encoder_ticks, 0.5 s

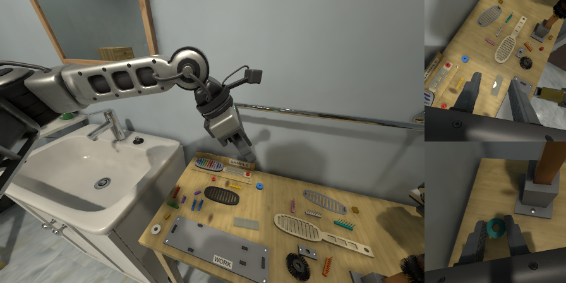R joints 90 63 -122 73 -128 63 106, 488 -603 803, 18 -64 -74, -96 -28 0, 28. L joints 101 36 -85 111 -75 63 -4, 407 -6 1034, 11 -56 -82, -98 -18 0, 41. Torso joints 356. Base. Camera 126 19 1246, 80 17 -58, 21 -98 0
3072,2769,664,2882,589,2760,3249,28,3201,2461,1085,3310,1196,2764,2003,41,356,0,0,2048

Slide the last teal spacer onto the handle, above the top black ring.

3178,2892,697,3188,537,2975,3304,23,3201,2461,1085,3310,1196,2764,2003,41,356,0,0,2048
